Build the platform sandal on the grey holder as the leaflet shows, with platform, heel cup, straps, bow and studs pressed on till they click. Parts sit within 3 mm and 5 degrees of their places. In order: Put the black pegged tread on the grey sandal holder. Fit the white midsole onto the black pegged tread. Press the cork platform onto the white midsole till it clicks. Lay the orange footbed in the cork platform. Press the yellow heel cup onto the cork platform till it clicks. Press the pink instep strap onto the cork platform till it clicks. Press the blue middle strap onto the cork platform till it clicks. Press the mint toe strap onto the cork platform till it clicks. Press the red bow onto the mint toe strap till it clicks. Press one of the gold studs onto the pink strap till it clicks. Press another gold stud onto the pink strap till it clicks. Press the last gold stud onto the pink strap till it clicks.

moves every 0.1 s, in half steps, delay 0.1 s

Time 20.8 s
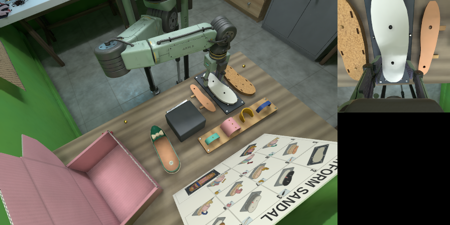C561 R537646370500600500411500454058e450585348

hold
hold
hold
hold
R500488500
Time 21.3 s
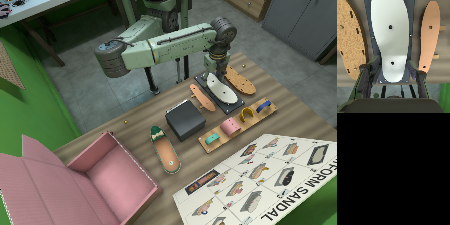C561 R537647370500600500411500454068e450585348

R504474501
R524464504500496500500
R548462507500490500517
R576472510500484500500
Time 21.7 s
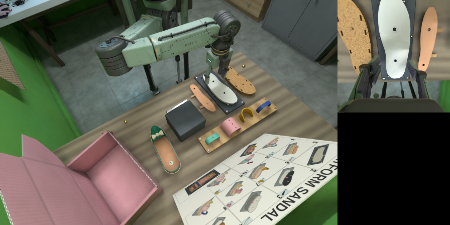C561 R541641371500600500412500452068e452583348

R591488512500482500500e599486476
R593500511500482500500e601488482
R580504510499484498500
R552514506499490498500
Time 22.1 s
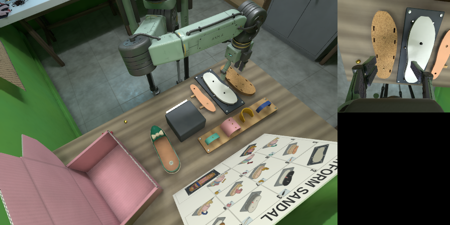C561 R559639373499600500419499442085e472580344

R524520504499496498500
R504514501
hold
hold
